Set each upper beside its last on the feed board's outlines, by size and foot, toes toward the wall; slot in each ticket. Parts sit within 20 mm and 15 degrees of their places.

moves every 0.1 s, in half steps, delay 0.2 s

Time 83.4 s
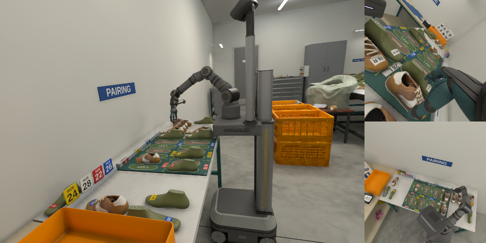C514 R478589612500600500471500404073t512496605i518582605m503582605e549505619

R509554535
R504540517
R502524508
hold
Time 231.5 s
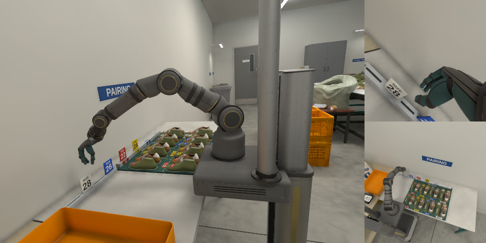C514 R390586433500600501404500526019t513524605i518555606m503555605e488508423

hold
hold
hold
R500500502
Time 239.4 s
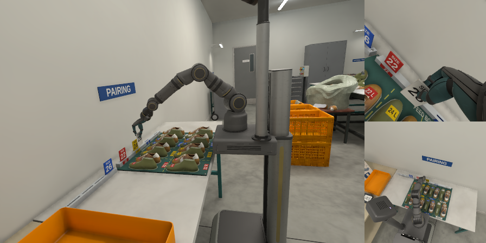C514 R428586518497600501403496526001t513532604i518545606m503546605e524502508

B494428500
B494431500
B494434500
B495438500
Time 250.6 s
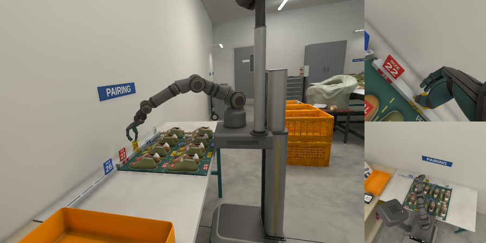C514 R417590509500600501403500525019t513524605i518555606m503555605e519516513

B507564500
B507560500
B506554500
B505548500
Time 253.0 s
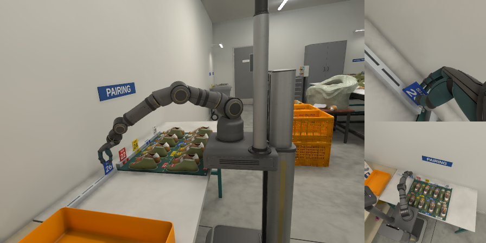C514 R397601460500600500403500526019t513524605i518555606m503555605e496522460

hold
hold
hold
Rt500504500i500495499m500497500
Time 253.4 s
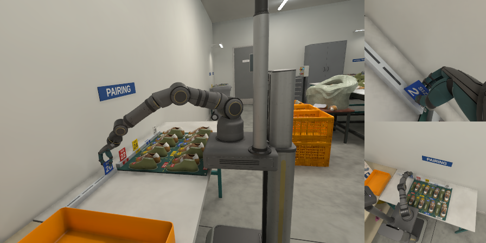C514 R397602460500600500403500526019t513524605i518555606m503555605e495523460

Rt500506500i500493499m500495500
Rm500495500
Rt500505500i500495500m500495500
Rt500505500i500496500m500495500
Rt500505500i500496500m500495500
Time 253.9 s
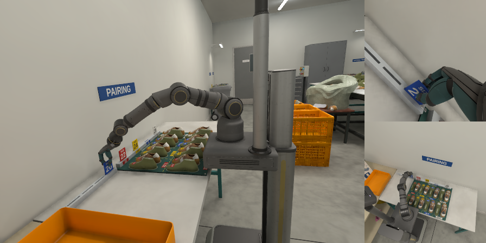C514 R397603460500600500403500526008t513529605i518549605m503550605e495523460

Rt500505500i500495500m500495500
Rt500502499i500499499m500499499
Rt501505498i499498499
R500494500
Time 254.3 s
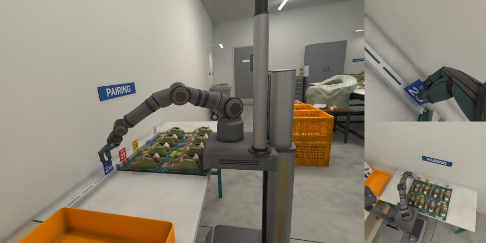C514 R397602460500600500403500526001t513532605i518545606m503546606e495523460

R500486500t500506498i500496499m501497499
R500472500
R500460502
R503446503
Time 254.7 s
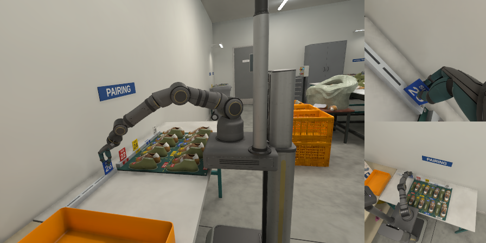C514 R397601460500600500403500526001t513533604i518546606m503546605e495523460

R509436502
R523434503
R540442503
R547456517
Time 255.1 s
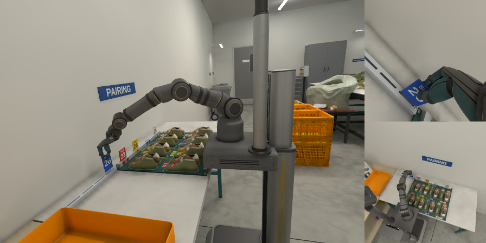C514 R398593460500600500403500526000t513532605i518545606m504546605e497519460

R547470534
R541482558502500500500
R534490580504500499500
R531496602
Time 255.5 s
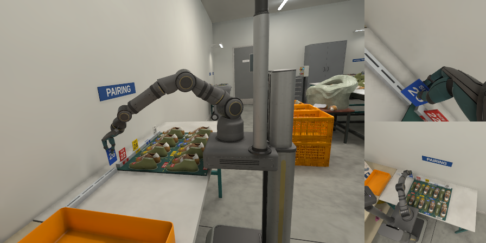C514 R405586463500600500403500526000t513532605i518545606m504546605e502509461

R532498616504500499500
R536498629506500499500
R538498637506500499500
R539498643506500499500
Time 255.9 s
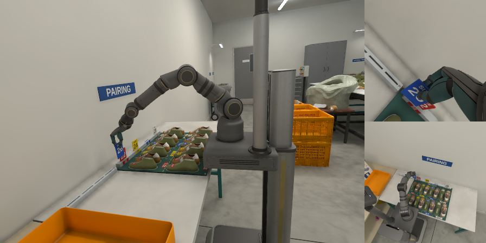C514 R410586479500600502403499526000t513532605i518545606m504546605e506504467

R539500645506500501500
R539500645t501506499m500498500
R539500645506500501500
R539498645
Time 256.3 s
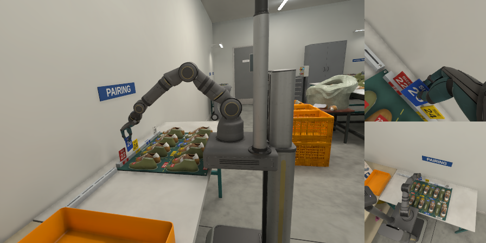C514 R416586501500600506403499526001t513532605i518545606m504546605e508500478

R539500645506500499500
R539498645
R539500645506502501500
R535500642
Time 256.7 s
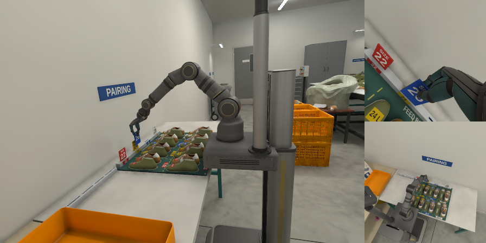C514 R423586524500600509403498526001t513533605i518545606m504546606e512500492

R531502636506500501500
R518506623
R506512608
R488520587
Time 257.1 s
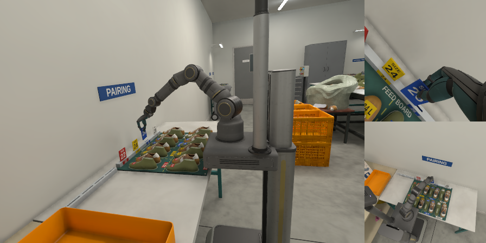C514 R428586547500599512404497526001t513533605i518545606m504546606e515503504

R477526567
R479528542
R487526522
R496518507
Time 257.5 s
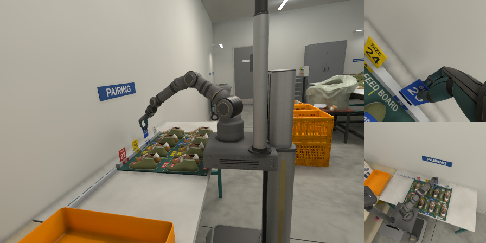C514 R426589561501599512403497526000t513533605i518545606m504546606e515511513

hold
hold
hold
hold
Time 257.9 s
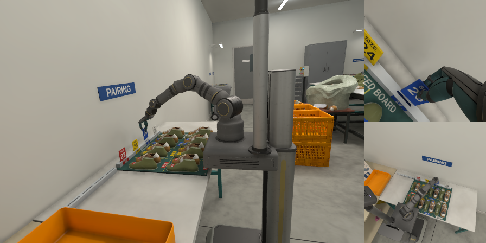C514 R425592562500599512403497526000t513533605i518545606m504546606e513516515

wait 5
R500502500t501506498m500497498
R500506500502500500500
R498512500
R498516500
R499514502502500500500
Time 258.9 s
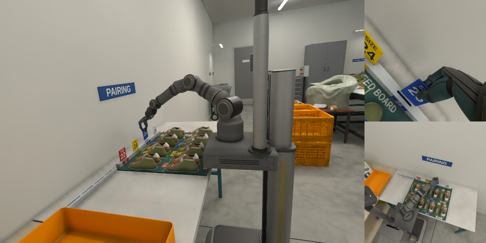C514 R425592562500599512403497526000t513533605i518545606m504545606e513516515

R500512502
R500508500
R500510500
R500510500
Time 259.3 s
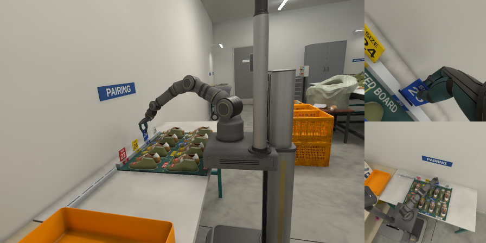C514 R425595563501599514403497526000t513533605i518545606m504545605e512517515

R500510500
hold
hold
hold
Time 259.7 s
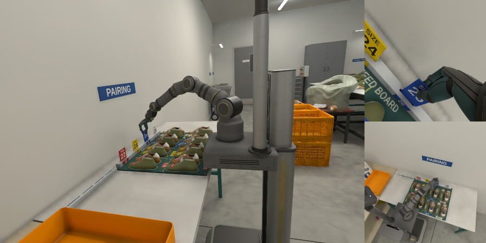C514 R425596563501599514403497526000t513533605i518545606m504545605e512518515

hold
R501500498499498502500
R501500496499496504500
R501500496497496505500
R501504498495496505500
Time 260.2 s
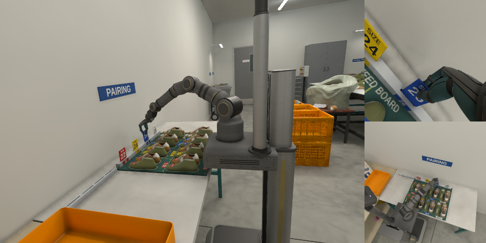C514 R425597562500599514403497525000t513533605i518545606m504545605e512518515

R502510501491498504500
R503514505487498505500
R502516510484498504500
R503518512484500504500
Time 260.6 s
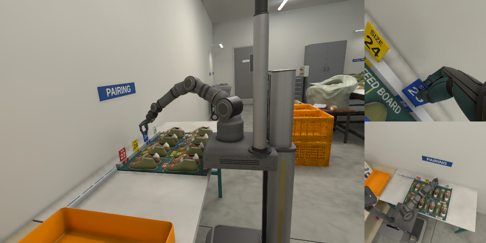C514 R425598562497599511403495524000t513533605i518545606m504545605e514518517

R502514510486500503500
R502512508
R501506504495500503500
hold
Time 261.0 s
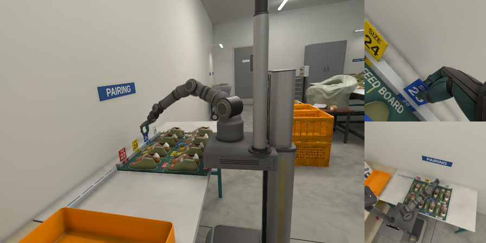C514 R426601563495600502403495524000t513533605i518545606m504545605e515523522

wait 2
R500500500t501504499i499497499m500499500
R500498500t500501500i500499500
Rt500499500i500501500m500501500
Rt500499500i500501500
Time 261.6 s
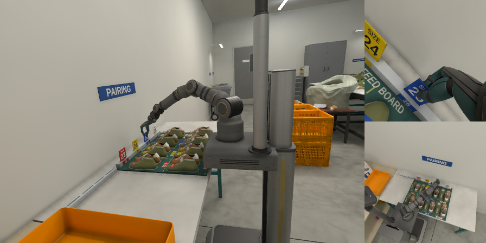C514 R426601564494600501403494524001t513532605i518546606m504546606e516524523

Rt500498500i500502500m500502500
Rt500498500i500503500m500503500
Rt500495500i500506500m500506500
Rt500490500i500510500m500510500
Rt500486500i500514500m500514500
R500498500t500483500i500516500m500515500
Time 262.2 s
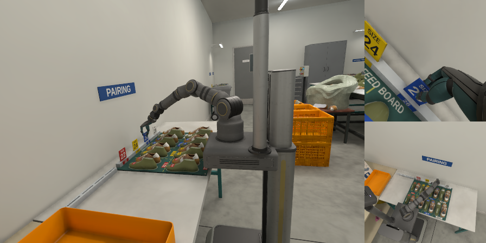C514 R426601564494600501403494524008t513529605i518550606m504549606e516524523

R500490500t500482499i500517500m500517500
R500476500t500482499i500518499m500518499
R500450500t500482499i500518499m500519499
R500424500m500513500
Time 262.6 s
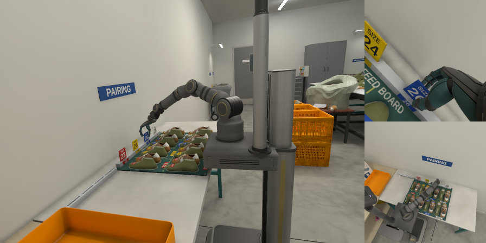C514 R426601564494600501403494524044t513511605i518568606m504567606e516524523

R504396499
R509378496
R533380490500500498500
R558394484
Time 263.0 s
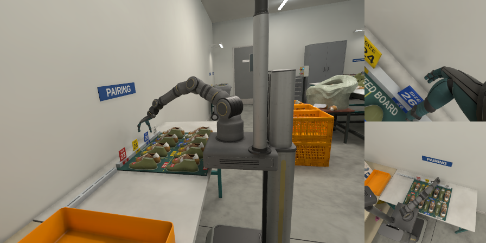C514 R426591564494600501403494524079t513494604i518586605m504585605e517519521

R589420476499500496500
R612446471499500494500
R627472465498500492500
R631488464498500492500
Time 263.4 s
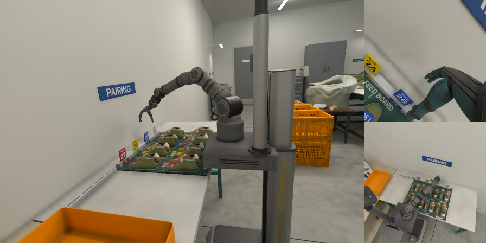C514 R433573562495600501403494524080t513493604i518586605m504586606e525506517

R621498466498500492500
R604500472
R577502479499500494500
R552502487
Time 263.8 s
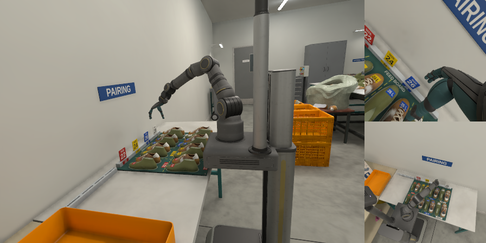C514 R453569556498600501403498524080t513493604i518586605m504586606e539493510

R529502493
hold
hold
hold
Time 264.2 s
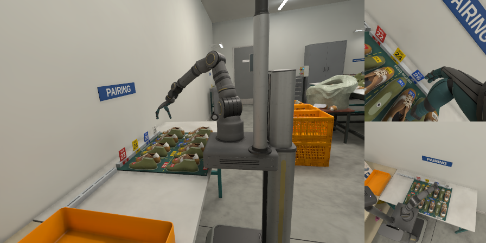C514 R464569553500600500403500524080t513493604i518586605m504586606e545489505

hold
hold
hold
hold
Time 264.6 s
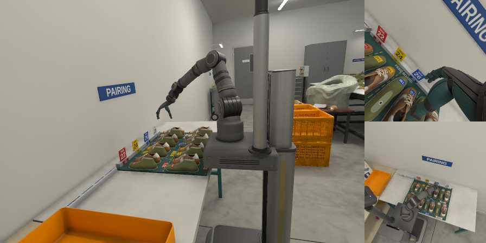C514 R464569553500600500403500524080t513493604i518586605m504586606e545489505

hold
hold
hold
hold
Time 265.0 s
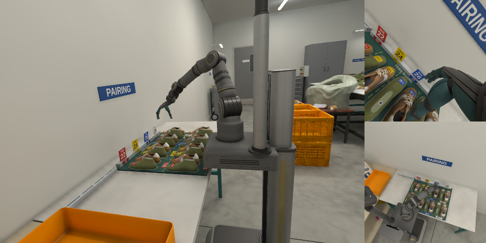C514 R464570553500600500403500524080t513493604i518586605m504586606e545489505

done
